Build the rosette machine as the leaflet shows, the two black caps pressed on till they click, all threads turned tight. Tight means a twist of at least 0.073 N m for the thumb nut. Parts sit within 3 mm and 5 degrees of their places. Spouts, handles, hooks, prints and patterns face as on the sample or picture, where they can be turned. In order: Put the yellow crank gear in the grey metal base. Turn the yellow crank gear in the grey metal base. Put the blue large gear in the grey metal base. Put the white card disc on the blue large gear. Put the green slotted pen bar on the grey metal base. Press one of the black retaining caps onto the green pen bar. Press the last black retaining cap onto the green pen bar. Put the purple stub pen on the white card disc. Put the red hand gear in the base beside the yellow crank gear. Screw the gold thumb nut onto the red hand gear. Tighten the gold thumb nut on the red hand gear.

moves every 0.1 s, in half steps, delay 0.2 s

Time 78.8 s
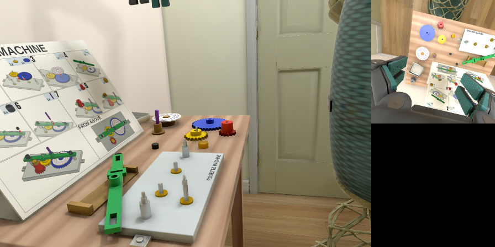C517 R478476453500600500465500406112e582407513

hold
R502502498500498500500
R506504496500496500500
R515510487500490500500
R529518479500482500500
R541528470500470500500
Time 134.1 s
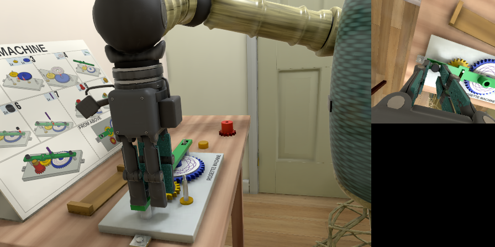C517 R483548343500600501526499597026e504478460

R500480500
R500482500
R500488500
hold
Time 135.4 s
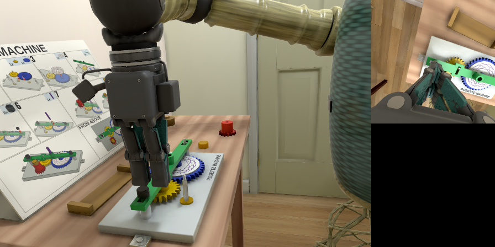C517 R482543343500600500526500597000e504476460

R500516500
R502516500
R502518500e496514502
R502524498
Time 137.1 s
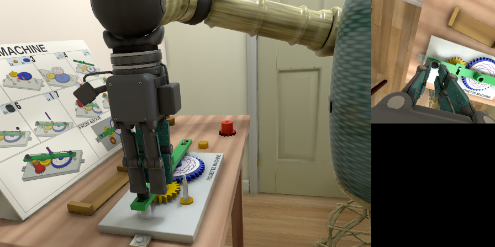C517 R483544343500600500526499597027e504477460

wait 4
R500494500
R500488504
R497482520
R496478540
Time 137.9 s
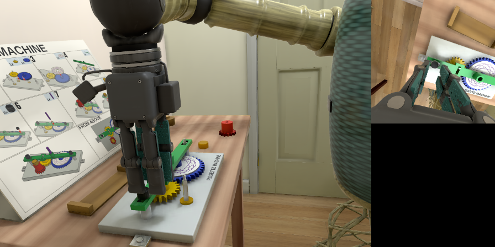C517 R483543343500600500526499597026e504477460

R493482568e507496568
R492492590500498500507e510504588
R487500607e516504601
R487502613500500500500e523504605
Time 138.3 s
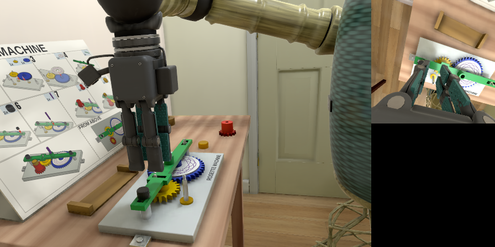C517 R481539354500600500525500597026e506474469

R487504617e527508607
R487510619e531510605
R487512617e534512601
R487514615e538514596
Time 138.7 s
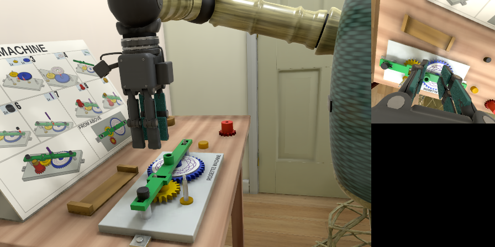C517 R479540379500600500525500597033e510476492

R489516613e540518590
R489518607e542516584
R490520593e539516574
R491520578e533516559
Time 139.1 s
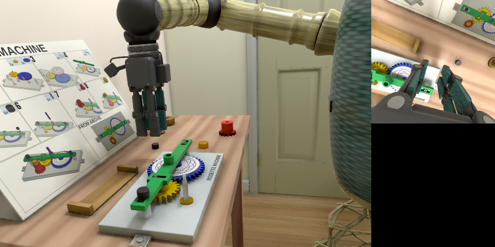C517 R476544405500600500525500597033e519479514

R492522556e524516543
R496522536e515514527
R499518518
R500510506
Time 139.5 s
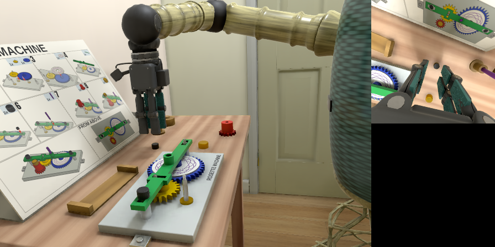C517 R474548421500600500525500597033e526483528

R500504500
hold
hold
R500500500
hold
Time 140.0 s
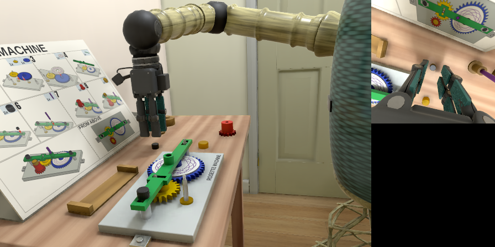C517 R474550422500600500525500597033e527484530

hold
R500504498
R500512498
R500522498
R500530500
R500532500e496520502
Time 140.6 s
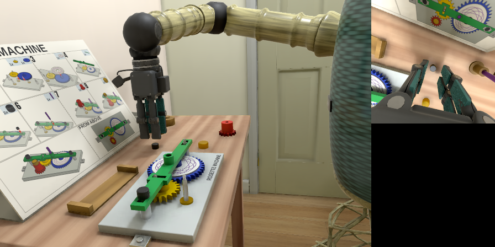C517 R474552422500600500525500597033e527485530

R500528498e496520502
R500520498e496516500
R500510500e498506498
R500504500
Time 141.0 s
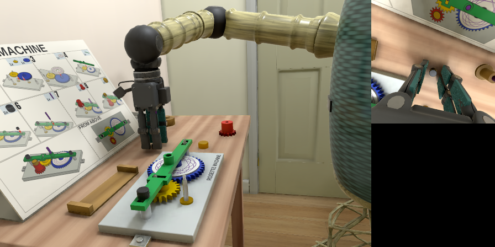C517 R474559422500600500525500597033e526488530

hold
R500500500500500500474
hold
hold
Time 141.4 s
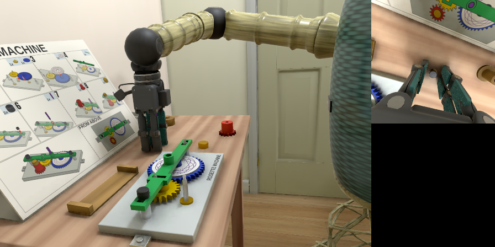C517 R474560422500600500525500597033e526489530

hold
hold
hold
R502494500
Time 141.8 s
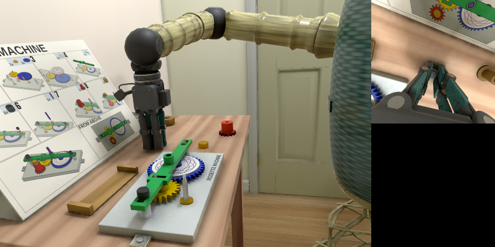C517 R474560422500600500525500597013e526489530

R502484498
R502464496
R504448492e504474496
R517434479e502468490
R530430463e497462480
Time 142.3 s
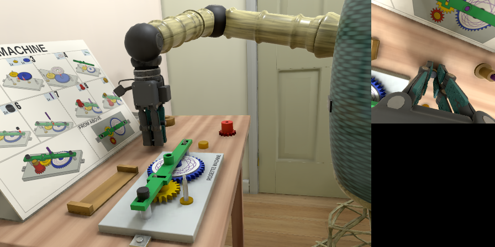C517 R474556422500600500525500597013e526486529

R546448442e489464468
R555474428e480474459
R557492427e476482455
R553502436e478488459
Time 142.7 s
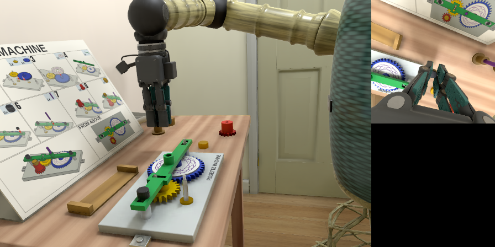C517 R481542414500600500525500597013e525479525

R542508450e480498465
R526512465
R513512481
R508510492
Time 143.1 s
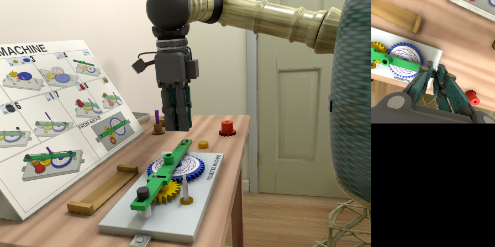C517 R492542400500600501525499597013e521476516

hold
hold
hold
hold
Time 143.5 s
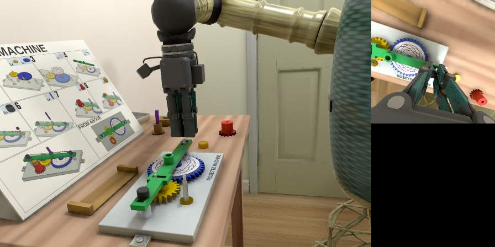C517 R494544397500600500525500597013e519476514

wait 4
R500504498
R498506498
R498508500
R500510500
R502512500
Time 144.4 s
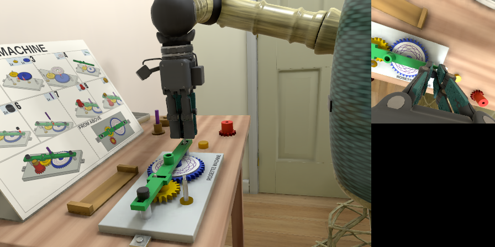C517 R494545397500600500525500597013e519477514

R502512500
R500512500
R500510500
hold
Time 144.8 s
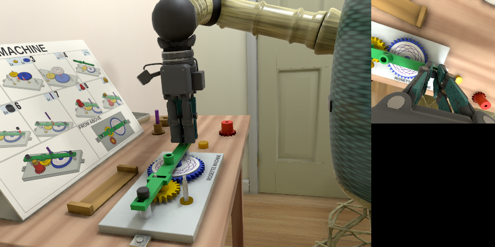C517 R494548397500600500525500597013e519477514

hold
R500512500
R500516500
Re496516500
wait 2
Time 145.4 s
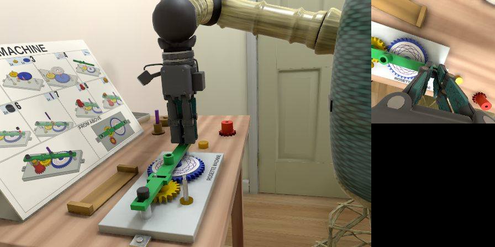C517 R494548397499600500525500597013e519477514

hold
R500520500
R500524500
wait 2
R500530500
R500534500
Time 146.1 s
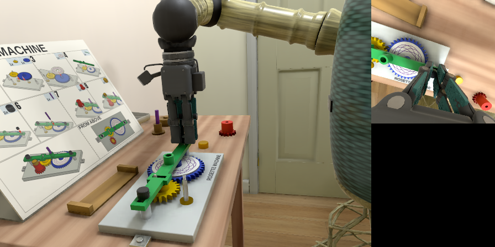C517 R494548397499600500525500597013e519478514

hold
hold
hold
R500524500
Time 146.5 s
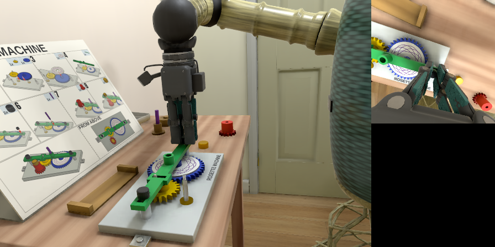C517 R494548397499600500525500597013e519478514

R500514500
R500506500
R500498500
R500496500e498504500
hold
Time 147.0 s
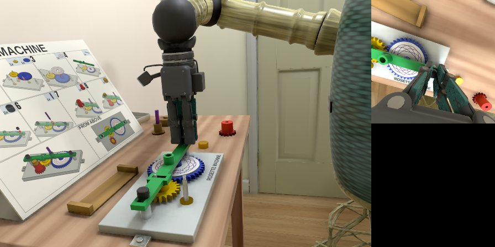C517 R494548397500600500525500597013e519478514

hold
hold
hold
R500500500
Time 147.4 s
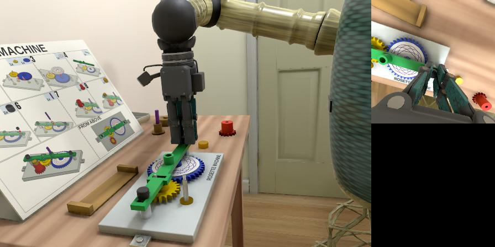C517 R494548397500600500525500597013e519479514

hold
hold
hold
R500500500500500500513
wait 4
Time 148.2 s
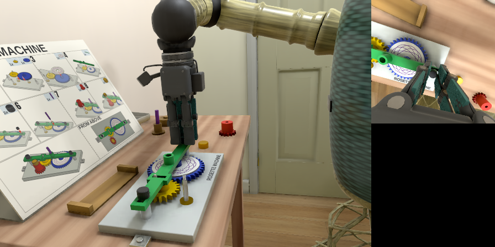C517 R494548397500600500525500597027e519478514

hold
R500492500
R500484500
R500478502
R498476508
R491478528e515498523
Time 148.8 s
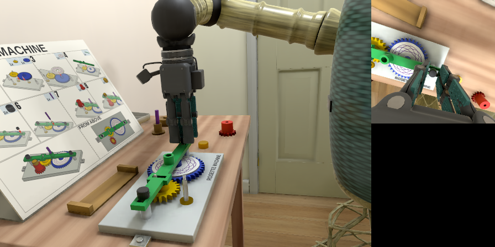C517 R494546397500600500525500597026e519477514

R484480551e524504543
R477484575e535506559
R474486591500500500503e545506570
R470488601e551510574
